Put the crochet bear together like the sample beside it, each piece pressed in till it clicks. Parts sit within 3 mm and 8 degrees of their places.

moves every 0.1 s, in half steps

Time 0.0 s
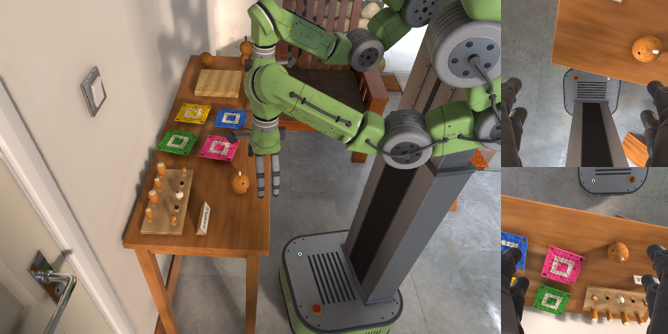C544 R510649476500600500517500401126t518426647i518574647m482574647r482426647e581614490 L510659411500600500483500599126t518574647i518426647m482426647r482574647e582616393

R503500500 L503500500
B502496495
B505484483
B510469468
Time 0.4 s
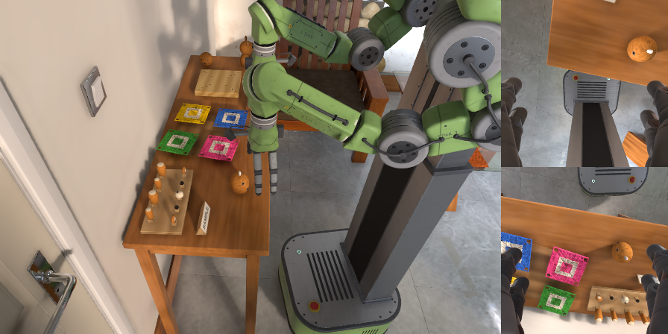C544 R510649481500600501513501401126t518426647i518574647m482574647r482426647e580614493 L508659416500600501486499599126t518574647i518426647m482426647r482574647e580616396

B513457455
R493504520 B515451449
B515451450
B513458458
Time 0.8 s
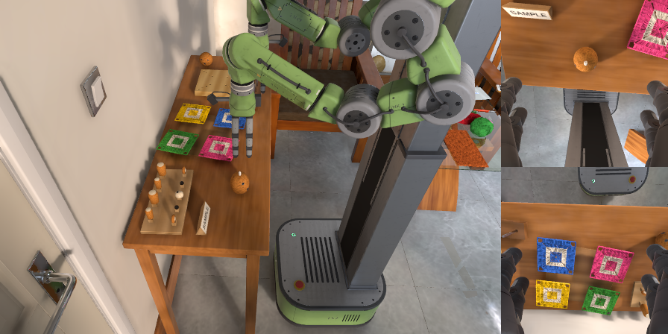C544 R506650516500600499499499400126t518426647i518574647m482574647r482426647e579614513 L495660451501600499500501600126t518574647i518426647m482426647r482574647e565616417

B509472470
L509496484 B504488486
hold
hold
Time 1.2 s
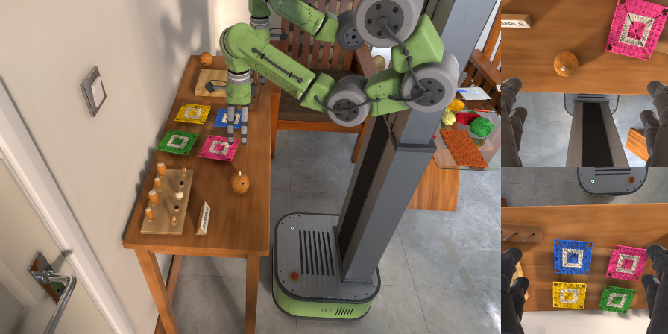C544 R508649522500600500496500400126t518426647i518574647m482574647r482426647e579614521 L494659458500600500504500600126t518574647i518426647m482426647r482574647e561616426

hold
hold
hold
hold
